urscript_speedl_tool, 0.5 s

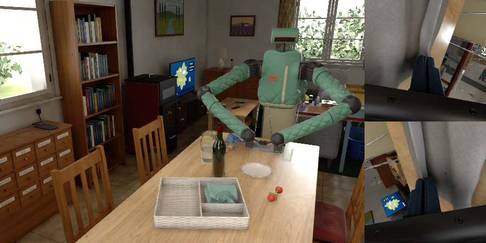R 494 785 2021, 33 53 78, -20 85 -49, 2. L 664 785 1948, 32 53 78, 20 -85 49, 2. Base. Camera 811, 0 30 95, 100 0 0

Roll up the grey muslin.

speedl(in_tool([-0.001, 0.010, -0.004, 0.05, 0.01, -0.01]), a=5) # right
rq_move(243) # right
speedl(in_tool([0.001, -0.011, -0.003, -0.06, 0.00, 0.00]), a=5) # left
rq_move(245) # left
set_base([0.000, 0.000, 0.000])
